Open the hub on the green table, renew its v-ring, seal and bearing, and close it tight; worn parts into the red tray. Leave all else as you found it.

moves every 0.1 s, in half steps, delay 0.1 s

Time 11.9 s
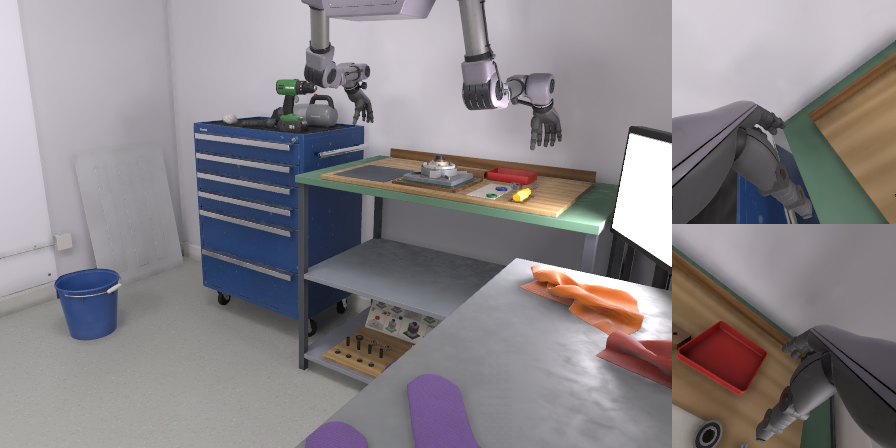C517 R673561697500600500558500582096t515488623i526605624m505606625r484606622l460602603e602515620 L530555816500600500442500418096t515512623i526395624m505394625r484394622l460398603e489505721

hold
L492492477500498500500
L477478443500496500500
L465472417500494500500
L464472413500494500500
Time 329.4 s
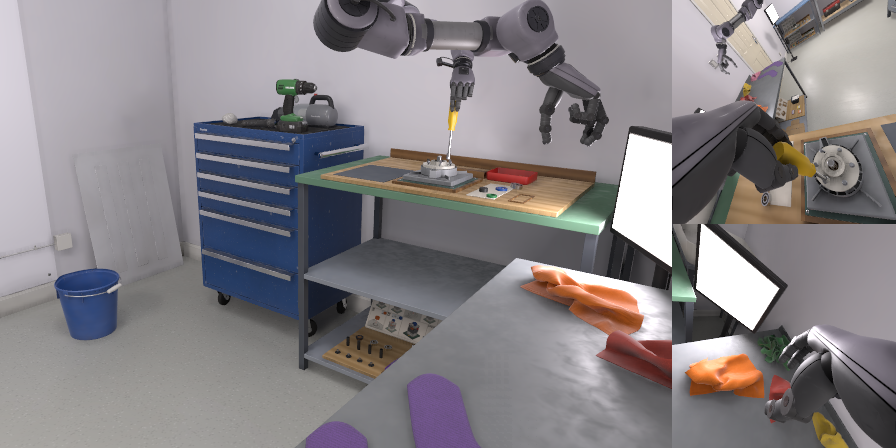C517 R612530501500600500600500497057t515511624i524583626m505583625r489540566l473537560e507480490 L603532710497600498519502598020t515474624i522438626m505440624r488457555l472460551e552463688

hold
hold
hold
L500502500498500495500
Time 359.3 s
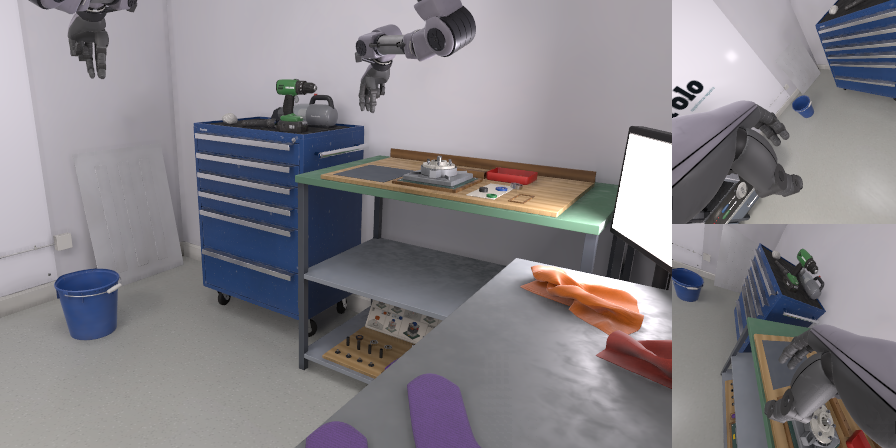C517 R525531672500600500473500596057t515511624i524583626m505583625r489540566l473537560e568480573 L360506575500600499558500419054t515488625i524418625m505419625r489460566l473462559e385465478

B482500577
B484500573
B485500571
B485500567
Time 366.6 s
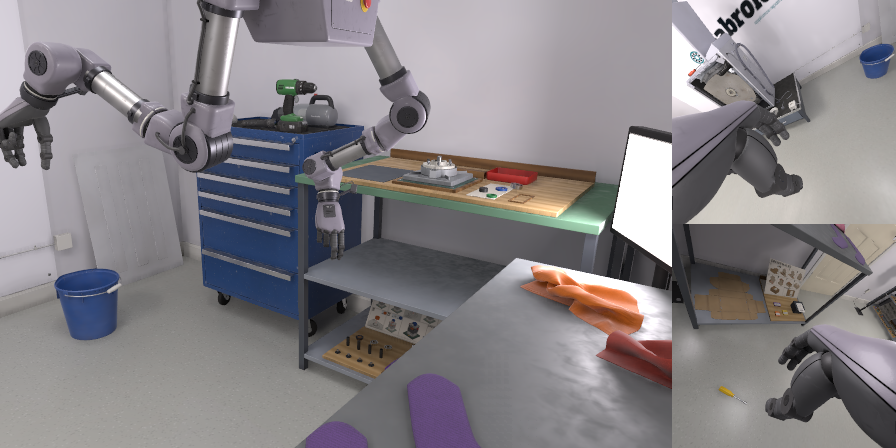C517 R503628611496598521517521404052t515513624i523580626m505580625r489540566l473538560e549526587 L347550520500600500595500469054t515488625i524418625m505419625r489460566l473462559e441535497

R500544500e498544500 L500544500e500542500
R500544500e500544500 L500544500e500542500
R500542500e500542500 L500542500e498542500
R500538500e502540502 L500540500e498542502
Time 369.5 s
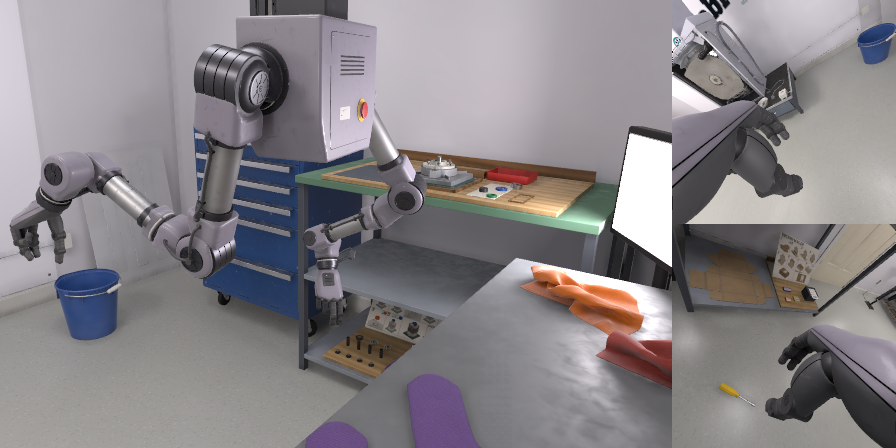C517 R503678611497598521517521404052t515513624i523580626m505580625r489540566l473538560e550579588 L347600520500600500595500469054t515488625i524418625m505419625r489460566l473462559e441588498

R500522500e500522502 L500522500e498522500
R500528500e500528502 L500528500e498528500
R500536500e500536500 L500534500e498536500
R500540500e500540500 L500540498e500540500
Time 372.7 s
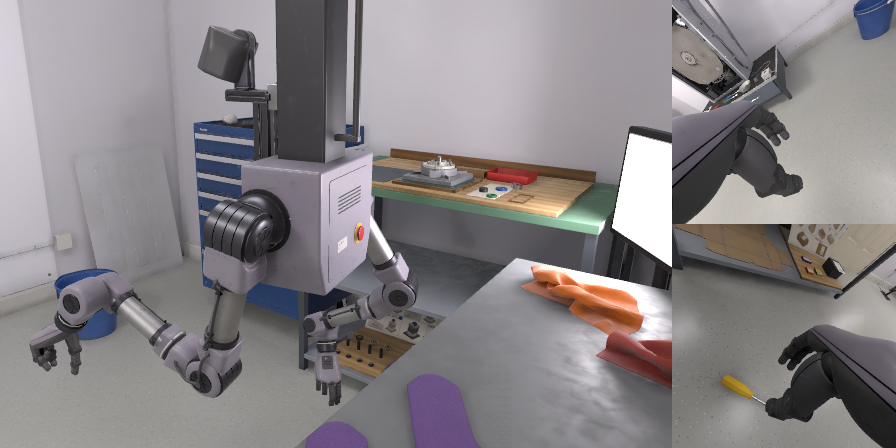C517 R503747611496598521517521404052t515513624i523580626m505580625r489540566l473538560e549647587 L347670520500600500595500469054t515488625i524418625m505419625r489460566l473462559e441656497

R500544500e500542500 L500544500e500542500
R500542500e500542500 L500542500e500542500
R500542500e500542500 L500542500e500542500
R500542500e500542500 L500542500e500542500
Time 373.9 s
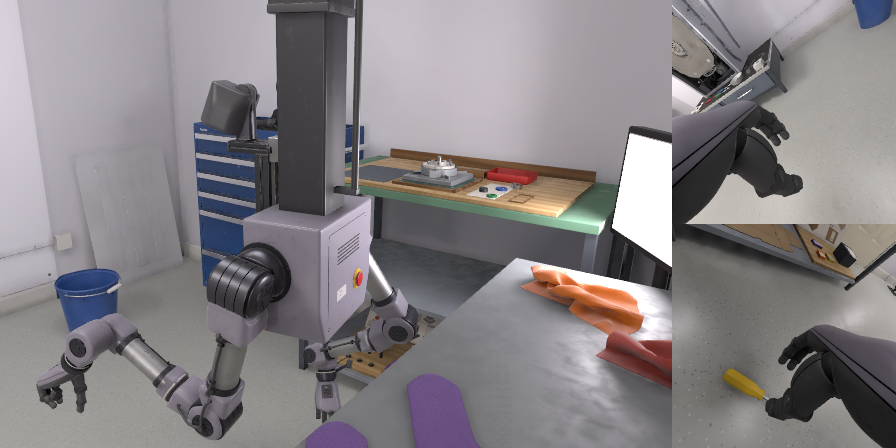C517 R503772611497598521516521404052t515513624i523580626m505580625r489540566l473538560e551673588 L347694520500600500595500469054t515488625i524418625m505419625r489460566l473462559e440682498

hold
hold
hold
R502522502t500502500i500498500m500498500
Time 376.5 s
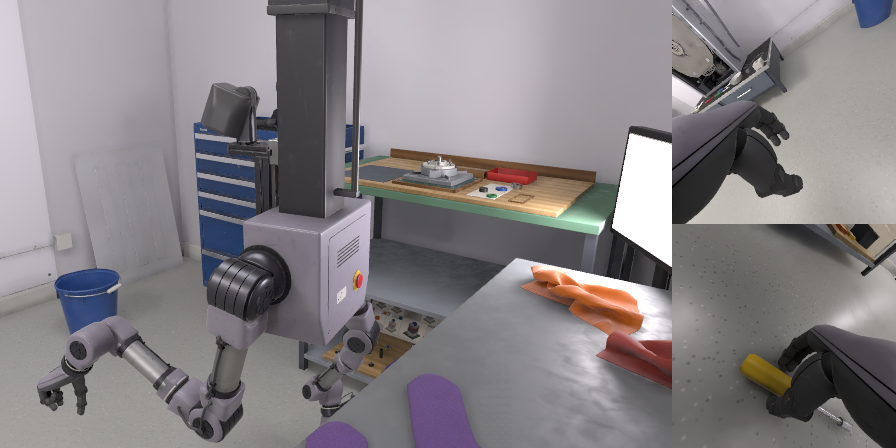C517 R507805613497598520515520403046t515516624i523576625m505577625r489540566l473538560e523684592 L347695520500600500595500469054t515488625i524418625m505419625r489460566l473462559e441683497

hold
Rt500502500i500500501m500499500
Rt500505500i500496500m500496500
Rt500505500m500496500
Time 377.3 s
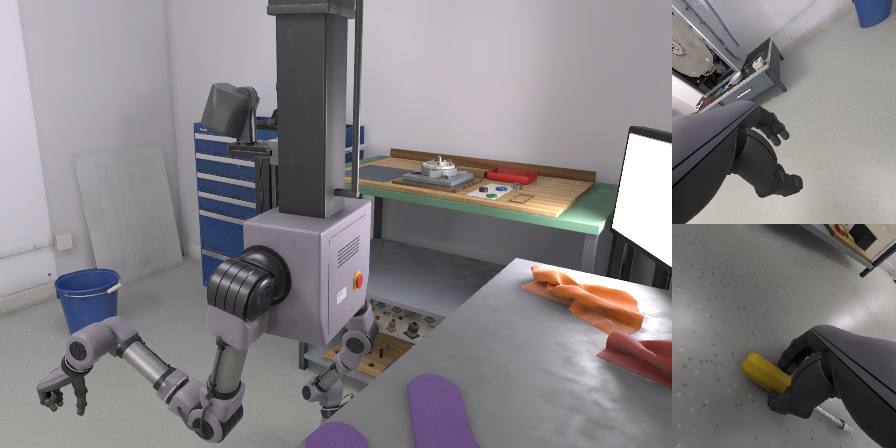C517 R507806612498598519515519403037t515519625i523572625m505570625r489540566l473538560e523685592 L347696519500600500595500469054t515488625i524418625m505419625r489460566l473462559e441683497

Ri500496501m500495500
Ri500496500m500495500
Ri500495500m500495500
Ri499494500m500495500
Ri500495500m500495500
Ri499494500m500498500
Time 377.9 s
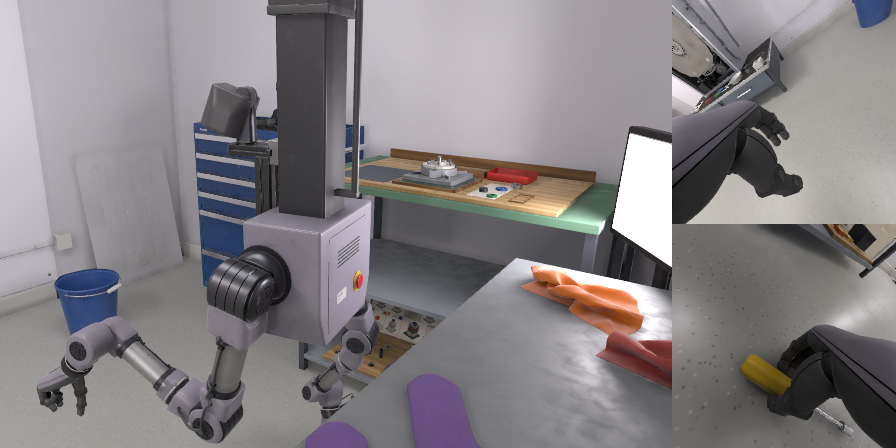C517 R507806611498598518515519403033t515518624i522569626m505562626r489540566l473538560e523685592 L348696519500600500595500469054t515488625i524418625m505419625r489460566l473462559e441683497

Ri499494500m500501500
hold
Ri499493500
Ri499492499
Ri499491499
Ri499490499
hold
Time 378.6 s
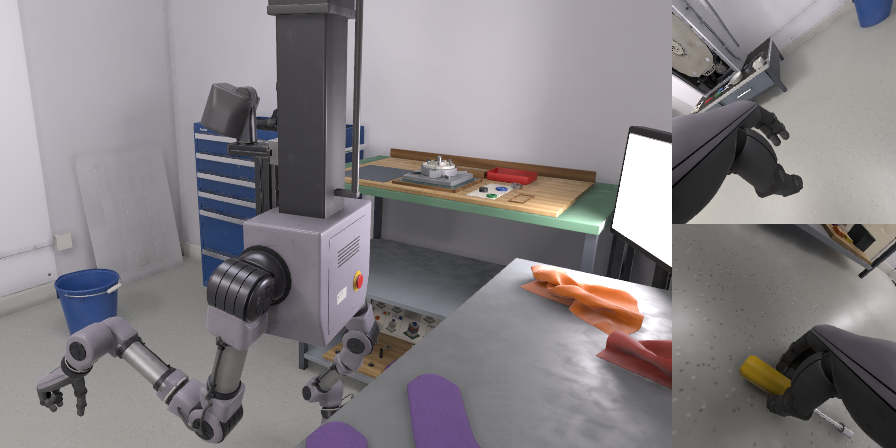C517 R508806610498598518515518403032t515517624i522567627m505562626r489540566l473538560e523685592 L348696519500600500595500469054t515488625i524418625m505419625r489460566l473462559e441683497

Ri499489499
Ri499488498
Ri499487498
Rt500504500i499490498m500499500
Rt501519497i499484495m500492497r500500498l500500499
Rt503533491i498477491m500485493r500500497l500500497
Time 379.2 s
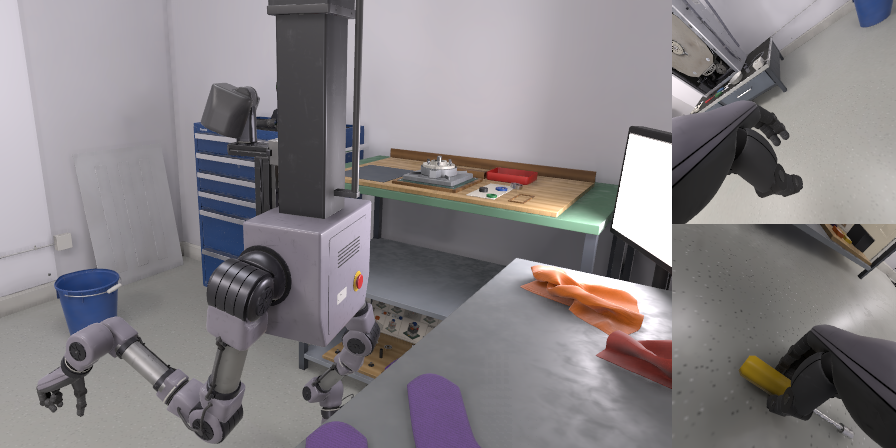C517 R508805610498598518515518403030t515518624i522563628m505562626r489540566l473538560e523685592 L348696518500600500595500469054t515488625i524418625m505419625r489460566l473462559e441683497

Rt504540484i498473488m500480489r500500497
Rt505541484i498476489m500483491r500500497l500500497
Rt505542483i498475489m500481491r500500497l500500498
Rt505541483r500500497l500500498
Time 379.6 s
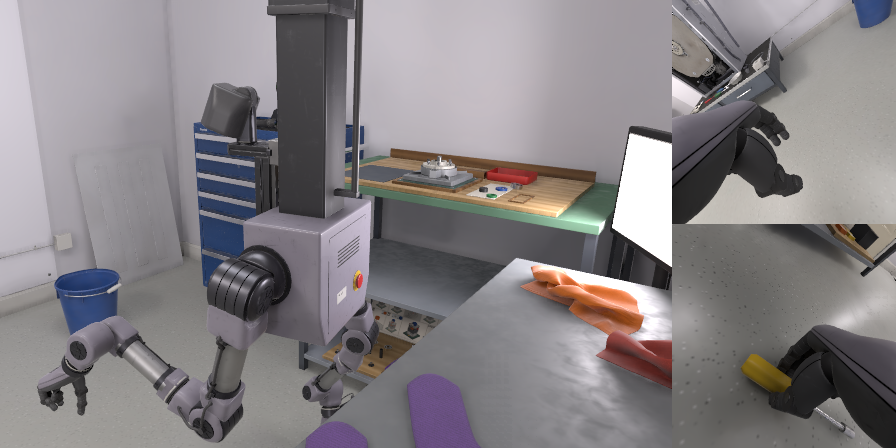C517 R507806612497598520515520403022t514522624i521559626m505559624r489540562l473538556e523685592 L347695520500600500595500469054t515488625i524418625m505419625r489460566l473462559e441683497

Rr500500497l500500498
hold
R497498506r500501497l500501498
R497490505
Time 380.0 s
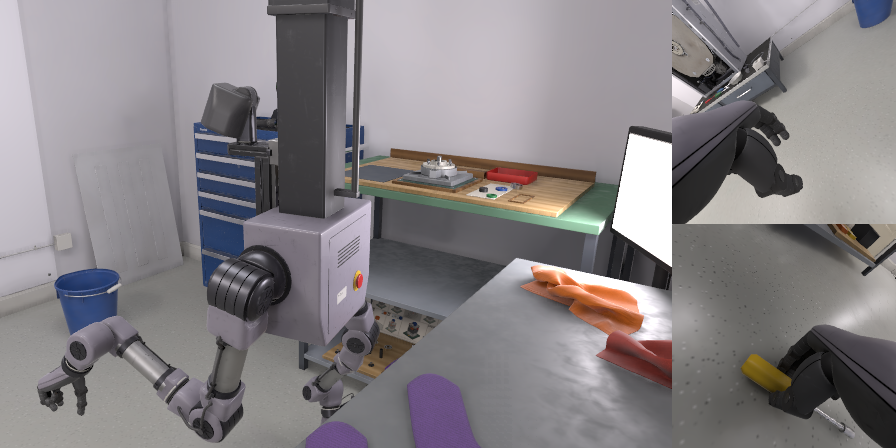C517 R507806612497598520515520403022t514522624i521559626m505559625r489540559l473538554e523685592 L348695519500600500595500469054t515488625i524418625m505419625r489460566l473462559e441683497

R498484502
R502480500r500501499l500501499
R504468499
R502454500
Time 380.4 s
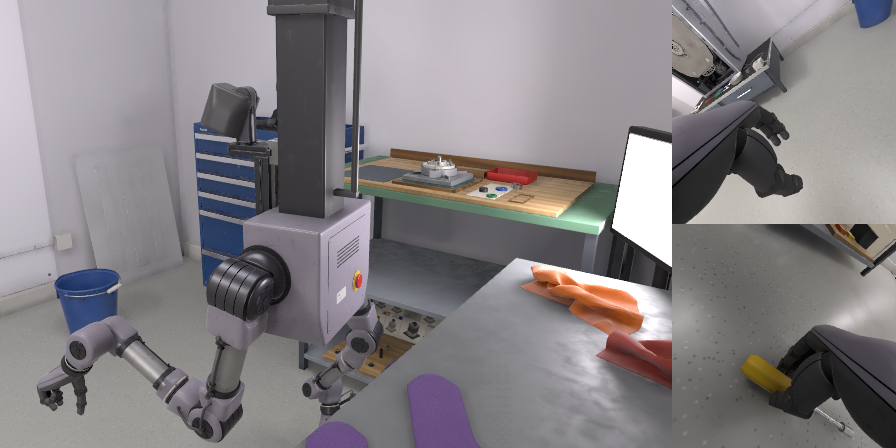C517 R507803613497598521515521403022t514522624i521558627m505559625r488541556l473539552e527684591 L347695520500600500595500469054t515488625i524418625m505419625r489460566l473462559e441683497

R500448502t506541483r500501500l500501499
R500450500
R500468500
hold
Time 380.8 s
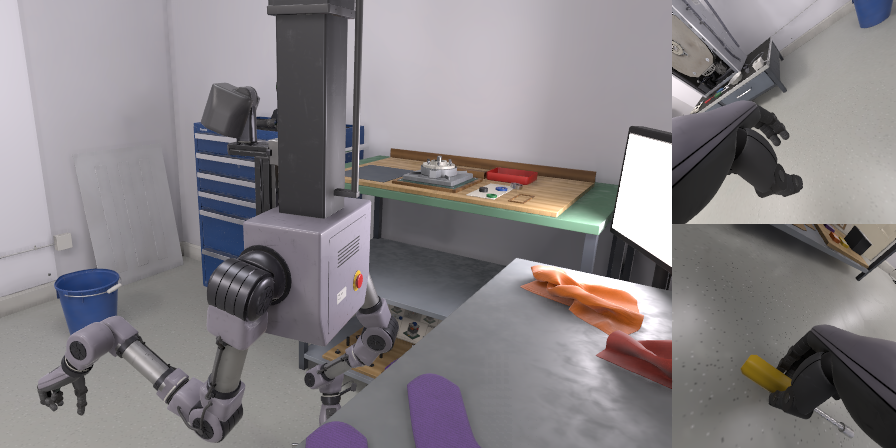C517 R507793613497598521515521403022t514522624i521558627m505559625r488543556l472540551e538680589 L347695520500600500595500469054t515488625i524418625m505419625r489460566l473462559e441683497

hold
hold
hold
hold
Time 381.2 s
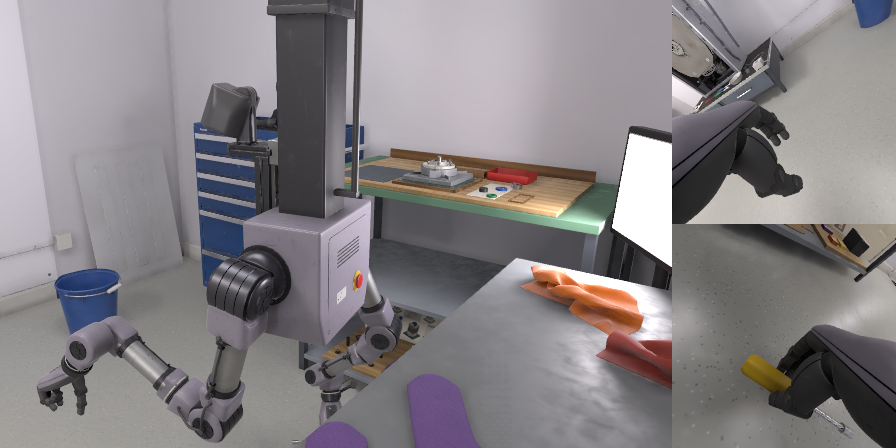C517 R507791613497598521515521403022t514522624i521558627m505559625r488543556l472540551e539680589 L347695519500600500595500469054t515488625i524418625m505419625r489460566l473462559e441683497

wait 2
R498498500 L500498500
R498494500 L498494500
R500486500e500488500 L498488500e498486502
R502480500e498478500 L500480500e500476500
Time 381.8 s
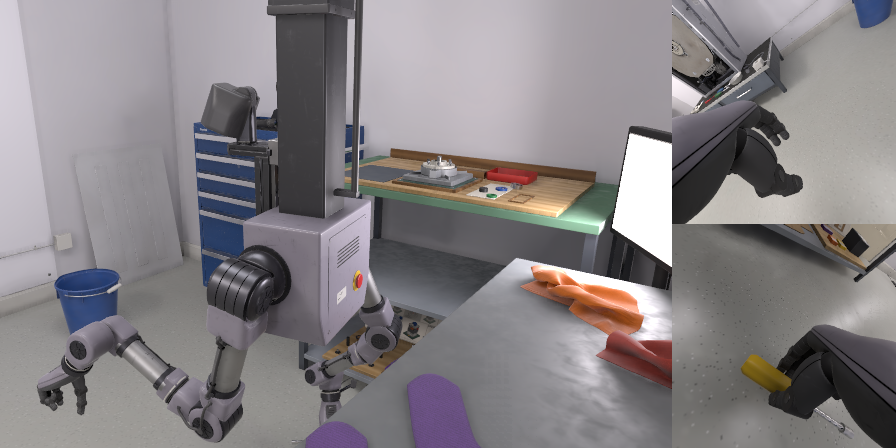C517 R507791613497598520515521403022t514522624i521558627m505559625r488543556l472540551e539679589 L347695519500600500595500469054t515488625i524418625m505419625r489460566l473462559e440683498

R500474500e496472501 L500474500e502470500
R500470500e498468500 L500470500e500468500
R500462500t506542483i498476490e500462500 L500462500e500462502
R500456500e502458500 L500456500e498458502
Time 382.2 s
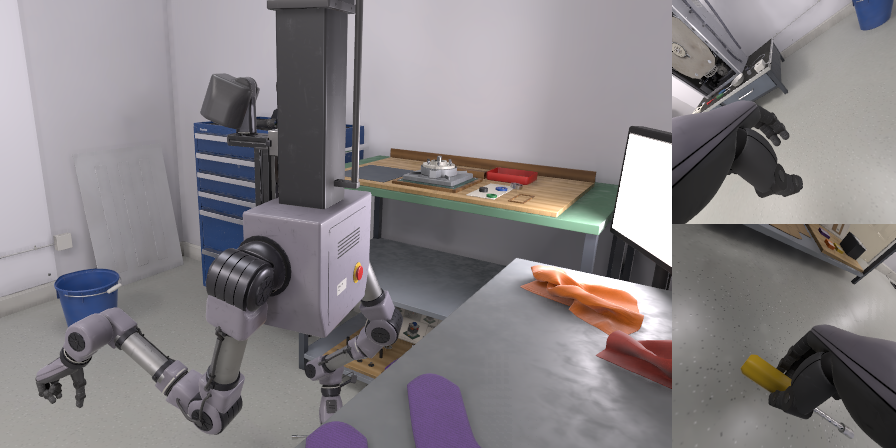C517 R507785613497598520515521403022t514522624i521558627m505559625r488543556l472540551e539674589 L347689520500600500595500469054t515488625i524418625m505419625r489460566l473462559e440677498

R500448502e506454499 L500450500e496456503
R500448502e508454501 L500450500e496456503
R500450500e506454499 L500452500e496456503
R500456500e500458500 L500456500e498456502
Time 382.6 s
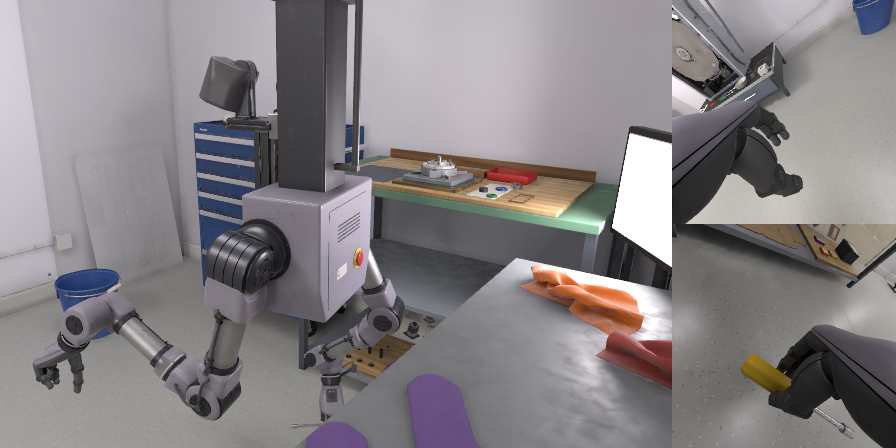C517 R507775613497598521515521403022t515522624i521559627m505559625r488543556l472540551e540664589 L347679519500600500595500469054t515488625i524418625m505419625r489460566l473462559e440668498

R500460500e498460500 L500460500e500458502
R500462500e498460500 L500462500e500460502
R500458500e500458500 L500460500e500458502
R502458500e502458500 L502458500e500458502
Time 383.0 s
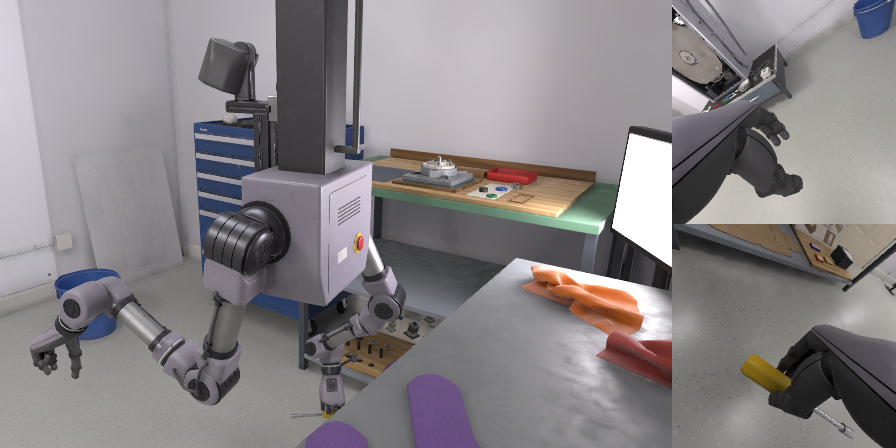C517 R507766613497598520515521403022t515522624i521559627m505559625r488543556l472540551e541655589 L347670519500600500595500469054t515488625i524418625m505419625r489460566l473462559e440659498

R500458500e500458500 L502460500e500458502
R500458500e500458500 L500458500e498458502
R500458500e500458500 L500460500e498458500
R500460500e498460500 L500460500e500458500
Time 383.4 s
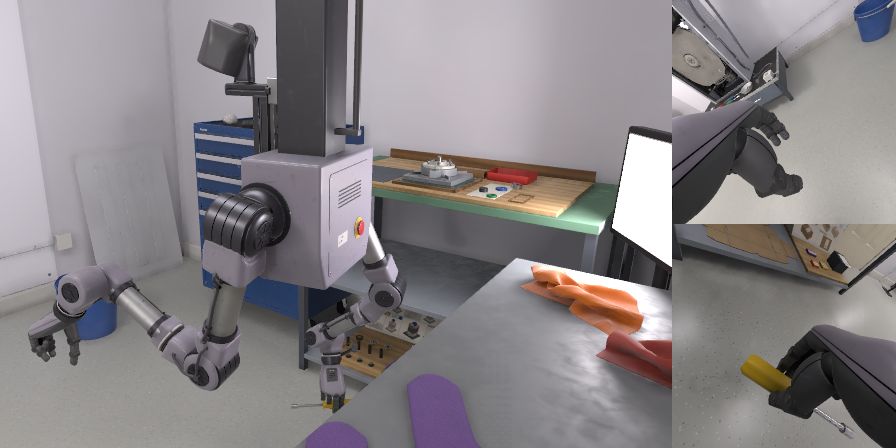C517 R507757613497598520515521403022t515522624i521559627m505559625r488543556l472540551e541646589 L347661519500600500595500469054t515488625i524418625m505419625r489460566l473462559e440650498

R500456500e500456500 L500456500e498456502
R500458500e500458500 L500458500e498456502
R500458500e500458500 L500460500e500458500
R500460500e498458500 L500460500e500458500
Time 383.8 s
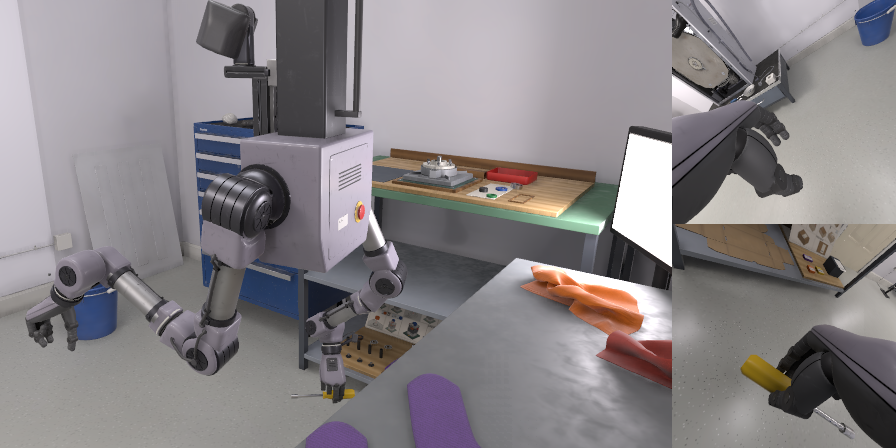C517 R507748613497598520515521403022t515522624i521559627m505559625r488543556l472540551e541637589 L347652520500600500595500469054t515488625i524418625m505419625r489460566l473462559e440641498

R500456500e500458500 L500456500e498458502
R500456500e502458500 L500456500e498456502
R500458500e500458500 L500458500e500458502
R500460500e498460500 L500460500e500458500
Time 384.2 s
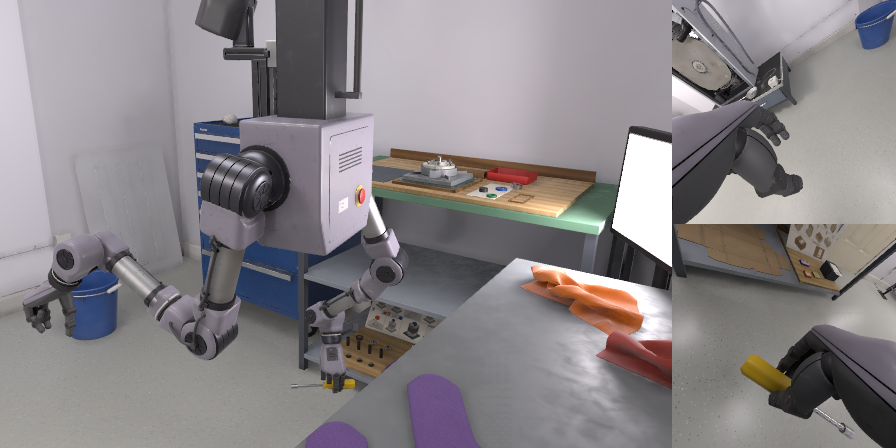C517 R507739613497598520515521403022t515522624i521559627m505559625r488543556l472540551e541628589 L347643519500600500595500469054t515488625i524418625m505419625r489460566l473462559e440632498

R500460500e498460500 L500462500e500458500
R500460500e498458500 L500460500e500458500
R500456500t507542482e500458500 L500458500e498456502
R500456500e500458500 L500458500e500456502
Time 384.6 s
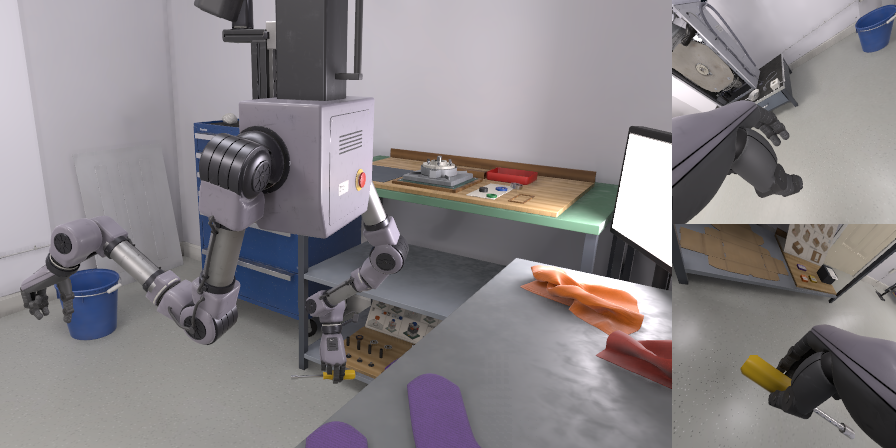C517 R507730613497598520515521403022t515522624i521559627m505559625r488543556l472540551e540620589 L347634520500600500595500469054t515488625i524418625m505419625r489460566l473462559e440623498

R500456500e500458500 L500458500e500458502
R500456500e502458500 L500456500e498456502
R500458500e500458500 L500458500e498458500
R500460500e498460500 L500460500e500458500
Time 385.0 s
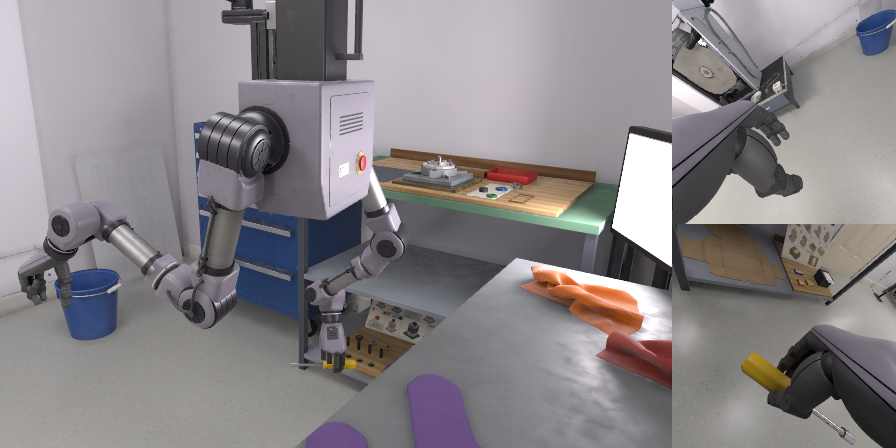C517 R507721613497598520515521403022t516522624i521559627m505558625r488543556l472540551e541610589 L347625520500600500595500469054t515488625i524418625m505419625r489460566l473462559e440614498

R500458500e498458500 L500460500e500456500
R500456500e500456500 L500456500e498456502
R500454500e502456500 L500456500e498456502
R500456500e502458500 L500456500e498458502
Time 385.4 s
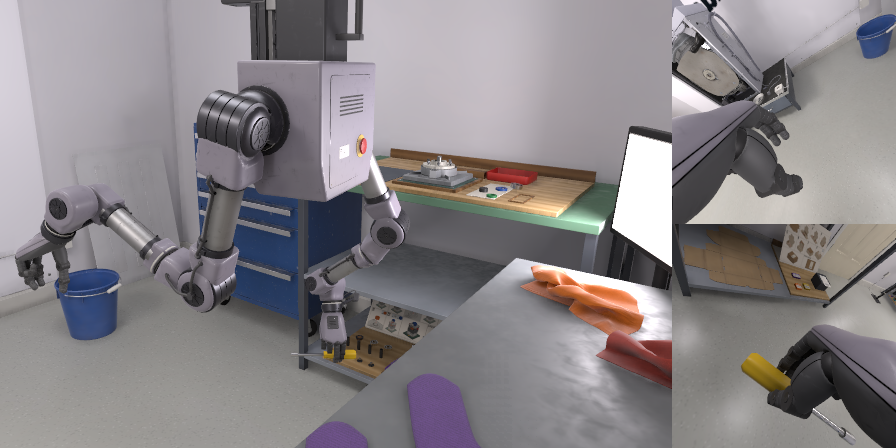C517 R507712613497598520515521403022t516522624i521559627m505558625r488543556l472540551e540601589 L347616520500600500595500469054t515488625i524418625m505419625r489460566l473462559e440605498

R500458500e500458500 L500458500e500458502
R500460500t504542482e498460500 L500460500e500458500
R500458500e500458500 L500458500e500456500
R500458500e498458500 L500458500e500456500
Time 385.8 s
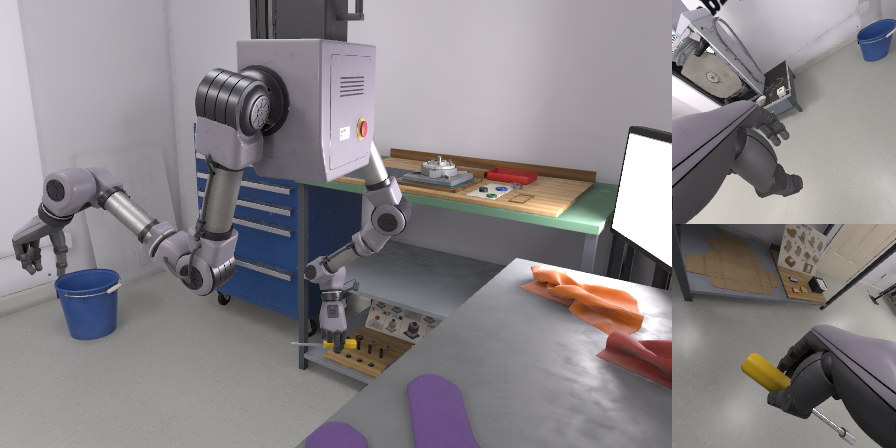C517 R507703613497598520515521403022t516522624i521559627m505558625r488543556l472540551e541592589 L347607520500600500595500469054t515488625i524418625m505419625r489460566l473462559e440596498

R500462500e496460501 L500462500e502458500
R500464500e494460501 L500466500e504458499
R500470500e492464501 L500472500e504462497
R500478500e494474501 L500478500e502472500
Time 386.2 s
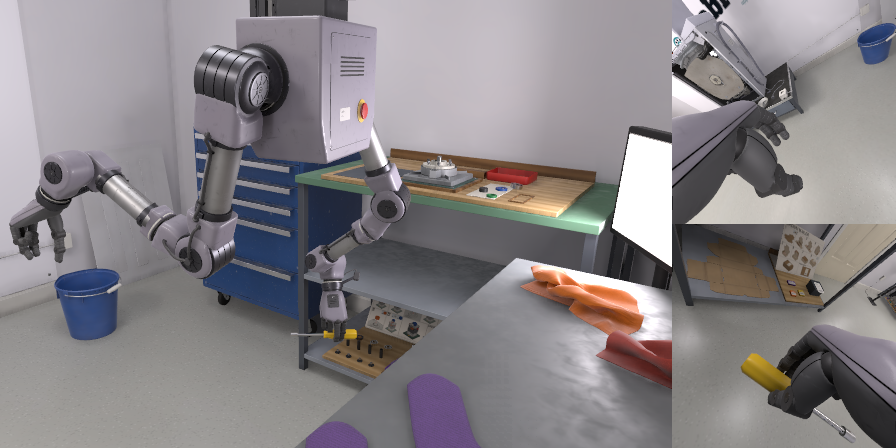C517 R507695613497598520515521403022t516522624i521559627m505559625r488543556l472540551e540584589 L347599520500600500595500469054t515488625i524418625m505419625r489460566l473462559e440587498

R500486500e498486500 L500486500e500484500
R500490500e502492500 L500490500e498492502
hold
hold
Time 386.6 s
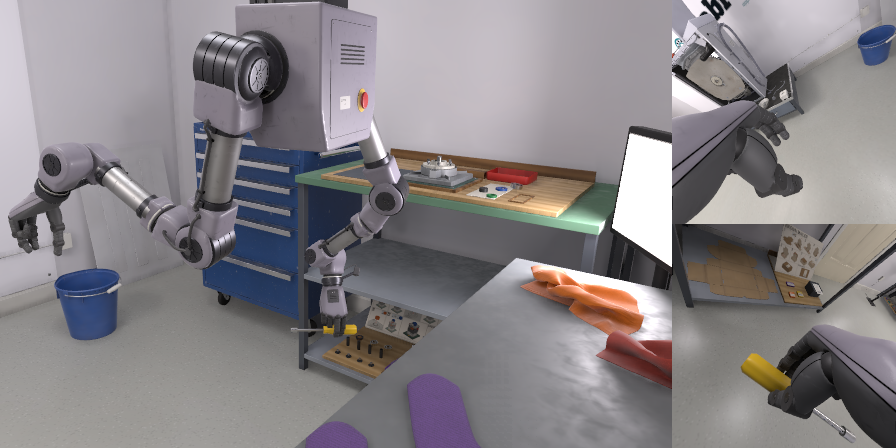C517 R507692613497598520515521403022t516522624i521559627m505559625r488543556l472540551e539580589 L347596520500600500595500469054t515488625i524418625m505419625r489460566l473462559e441583497

hold
R500496500 L500498500
R500492500e502494500 L500494500e500494500
R500486500e500486500 L500486500e500486500
R500478500t503542482i498477490e498478500 L500478500e500478500
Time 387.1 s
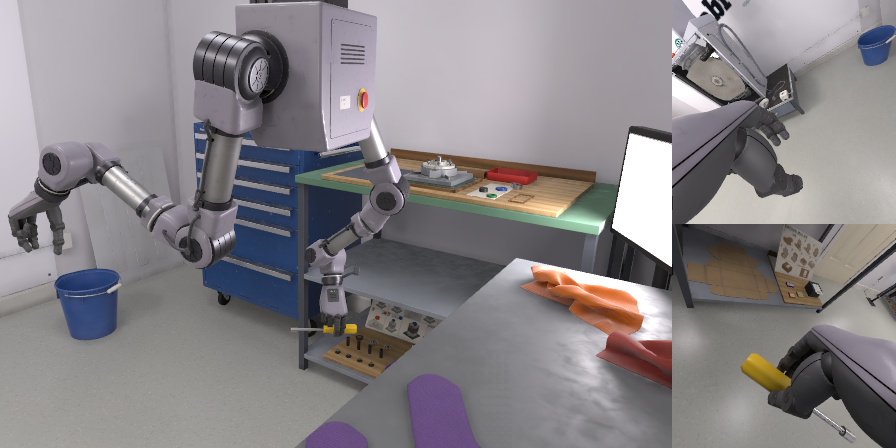C517 R507691613497598520515521403022t516522624i521559627m505559625r488543556l472540551e539579589 L347595520500600500595500469054t515488625i524418625m505419625r489460566l473462559e440583498

R498472500e498472500 L500472500e500472500
R500466500e500466500 L500466500e500466500
R500460500e500462500 L500462500e498460502
R500454500e504456499 L500454500e498458502
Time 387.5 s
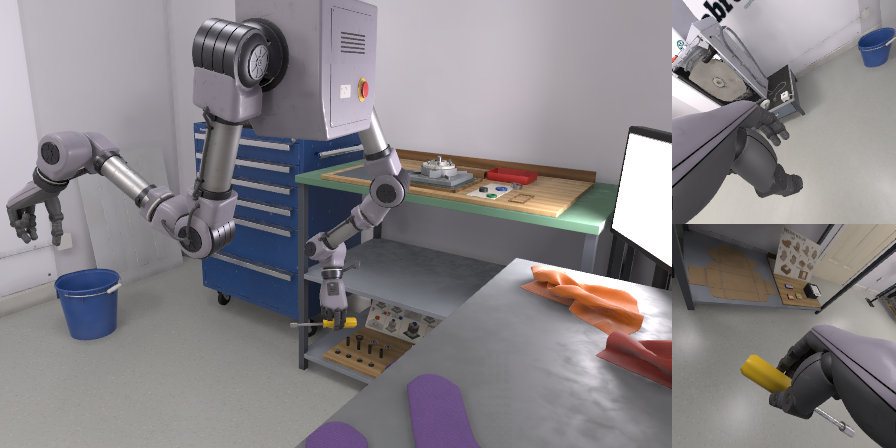C517 R507685613497598520515521403022t514522624i521559627m505559625r488543556l472540551e539574589 L347589520500600500595500469054t515488625i524418625m505419625r489460566l473462559e440577498

R500448500e508454501 L500448500e496456503
R500448500e508454501 L500448500e494456503
R500452500e504454499 L500452500e496456503
R500456500e500456500 L500458500e500456502
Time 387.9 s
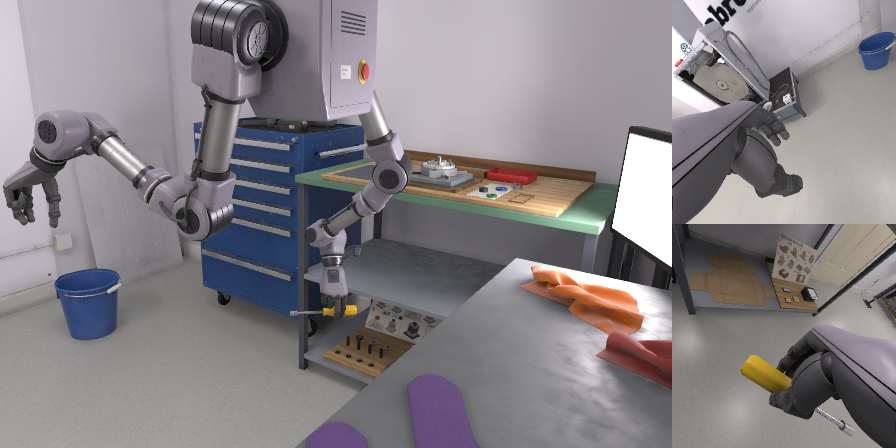C517 R507675613497598520515521403022t513522624i521559627m505559625r488543556l472540551e541564589 L347579520500600500595500469054t515488625i524418625m505419625r489460566l473462559e440568498

R502456500t507542482e500456500 L500458500e500456502
R500456500e500456500 L500458500e500456502
R500456500e500456500 L500456500e498456502
R500460500e498458500 L500458500e500458500
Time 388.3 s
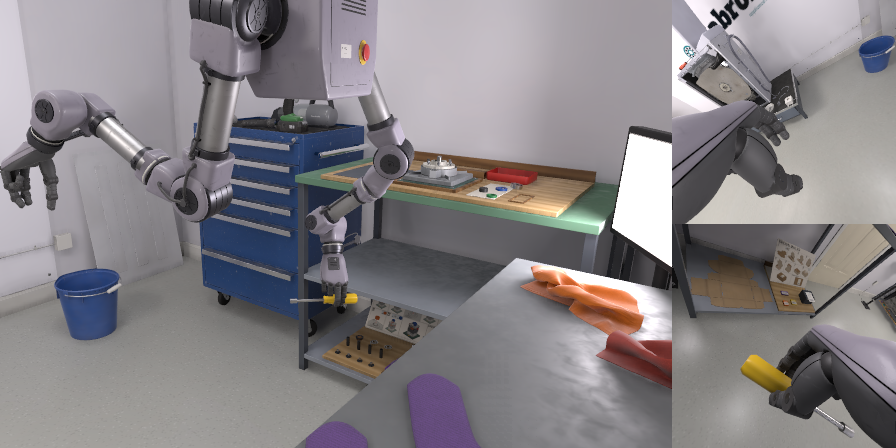C517 R507665613497598520515521403022t514522624i521559627m505559625r488543556l472540551e541555589 L347569520500600500595500469054t515488625i524418625m505419625r489460566l473462559e440558498

R500458500e500458500 L500456500e500458500
R500458500e500458500 L500460500e500458500
R500456500e502458500 L500458500e498458502
R500458500e500458500 L502458500e500458502
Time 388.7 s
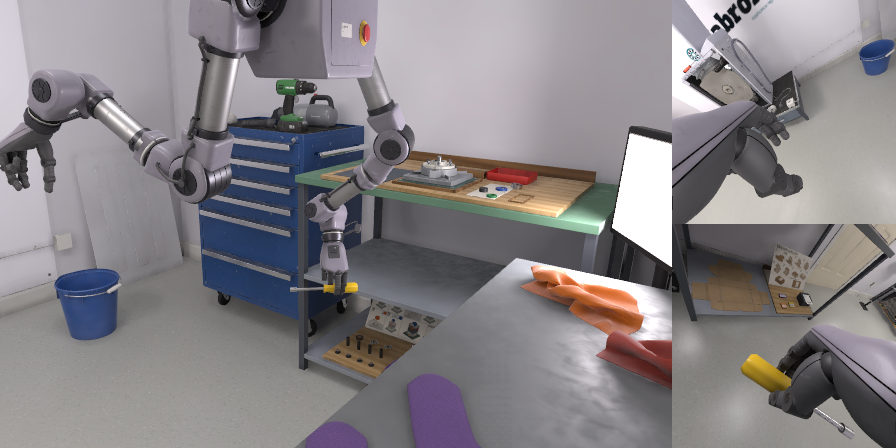C517 R507656613497598520515521403022t515522624i521559627m505559625r488543556l472540551e541545589 L347560520500600500595500469054t515488625i524418625m505419625r489460566l473462559e440549498

R500460500e498458500 L500460500e500458500
R500456500e500456500 L500456500e498456500
R500456500e502458500 L500458500e498458500
R500456500e502458500 L500458500e498458502
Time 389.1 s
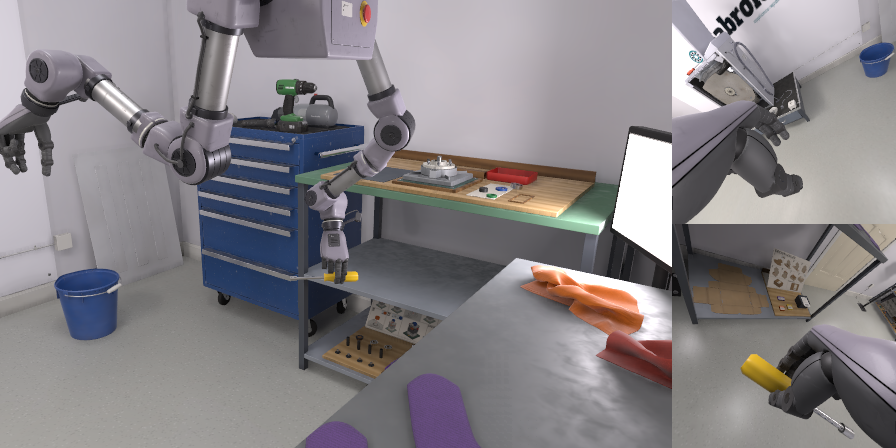C517 R507647613497598520515521403022t515522624i521559627m505559625r488543556l472540551e540537589 L347551520500600500595500469054t515488625i524418625m505419625r489460566l473462559e440540498

R500458500e500458500 L500460500e500458500
R500460500e498458500 L500460500e500458500
R500458500e500458500 L500456500e500456502
R500458500e500458500 L500458500e500458502
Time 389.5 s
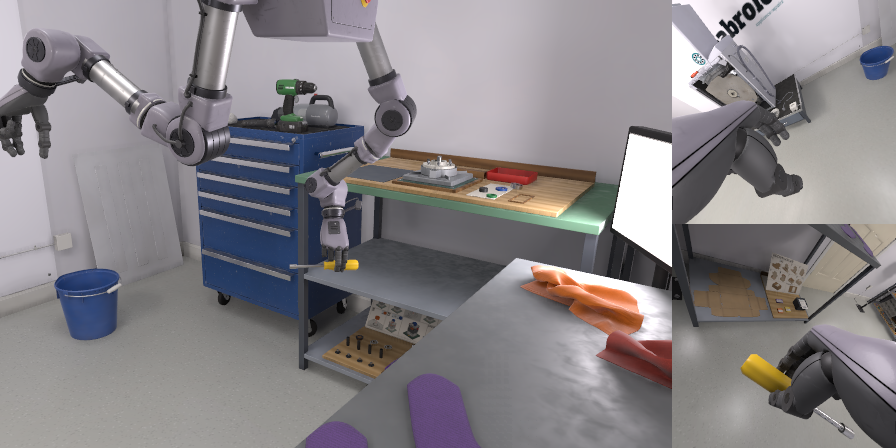C517 R507638613497598521515521403022t515522624i521559627m505559625r488543556l472540551e541528589 L347542520500600500595500469054t515488625i524418625m505419625r489460566l473462559e440531498

R500458500e500458500 L500460500e500458500
R500458500e500458500 L500460500e500458500
R500456500e502458500 L500456500e498458502
R500458500e500460500 L500458500e498458502
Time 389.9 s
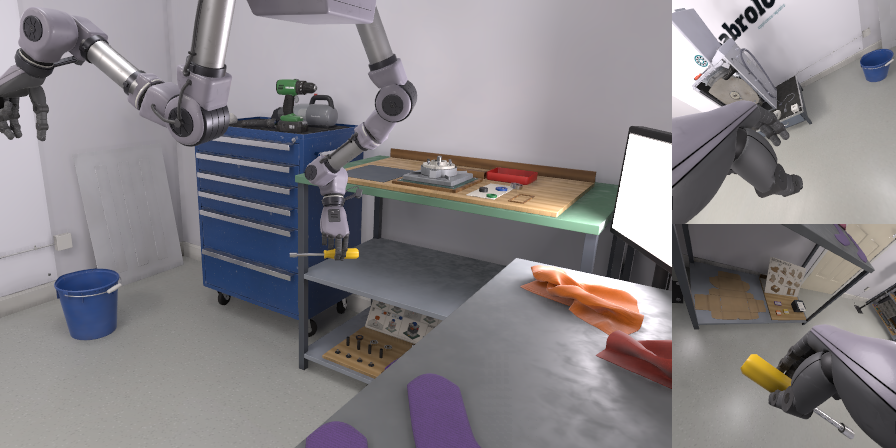C517 R507629613497598520515521403022t515522624i521559627m505559625r488543556l472540551e540518589 L347533520500600500595500469054t515488625i524418625m505419625r489460566l473462559e440522498

R500458502e500458500 L500460500e500458500
R500458500e498458500 L500460500e500458500
R500458500e498458500 L500458500e500456500
R500456500e500456500 L500456500e500456502
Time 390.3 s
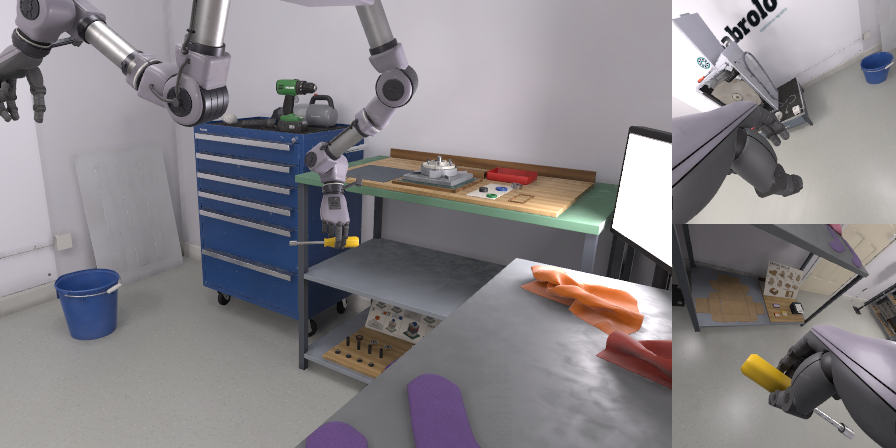C517 R507620613497598521515521403022t515522624i521559627m505559625r488543556l472540551e541510589 L347524520500600500595500469054t515488625i524418625m505419625r489460566l473462559e440513498

R500456500e500456500 L500456500e498456502
R500456500e500458500 L500456500e498456500
R500458500e500458500 L500458500e500458500
R500458500e500458500 L500458500e500458500
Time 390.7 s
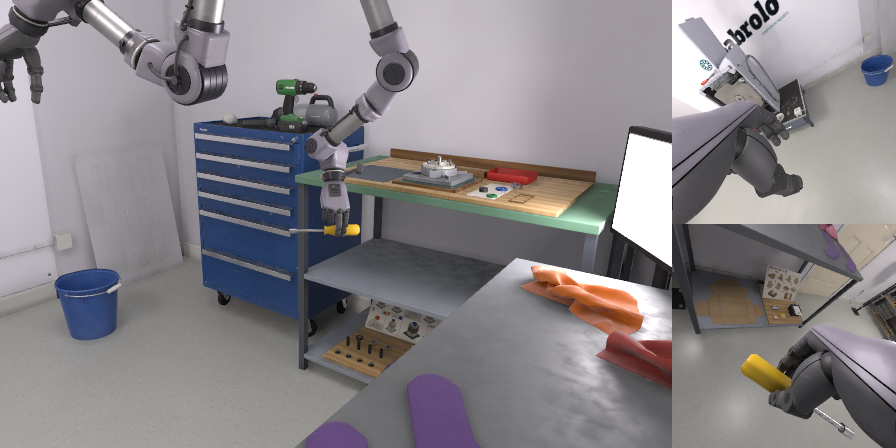C517 R507611613497598520515521403022t515522624i521559627m505559625r488543556l472540551e540500589 L347515520500600500595500469054t515488625i524418625m505419625r489460566l473462559e440504498

R502458500e500458500 L500460500e500458500
R500458500e498458500 L500460500e500456500
R500462500e494458501 L500462500e502456500
R498470500e490464501 L500470500e504460497
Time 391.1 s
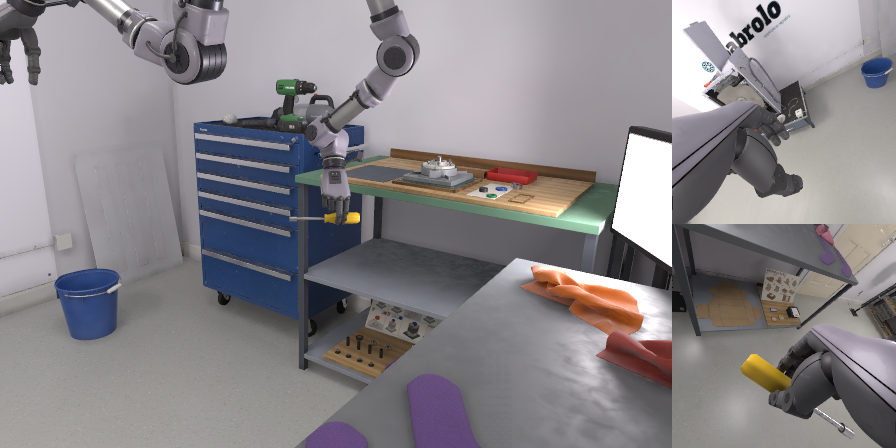C517 R507602613497598520515521403022t515522624i521559627m505559625r488543556l472540551e540491589 L347506520500600500595500469054t515488625i524418625m505419625r489460566l473462559e440495498

R500476500e494472501 L500476500e502470500
R500482500e498482500 L500482500e500480500
R500488500e502490500 L500490500e498490502
hold
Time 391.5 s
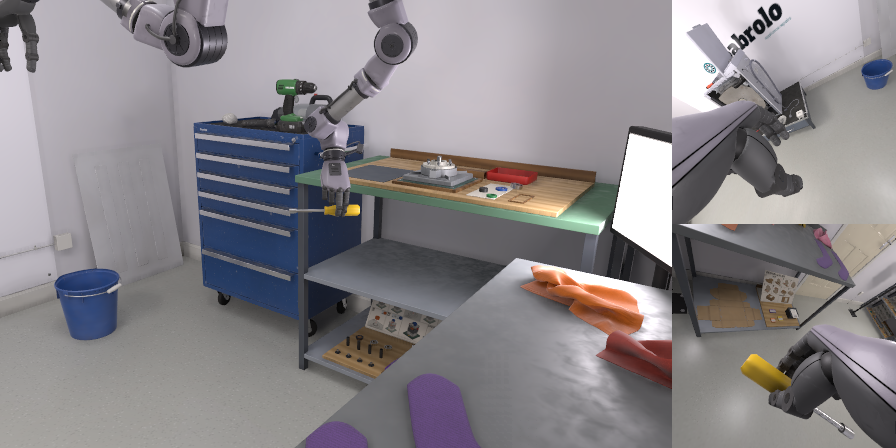C517 R507597613497598520515521403022t515522624i521559627m505559625r488543556l472540551e539485589 L347501520500600500595500469054t515488625i524418625m505419625r489460566l473462559e440488498

hold
R465470513496516501500 L518506467
R429442526492532501500 L535516434
R412430533490538503500 L545524419
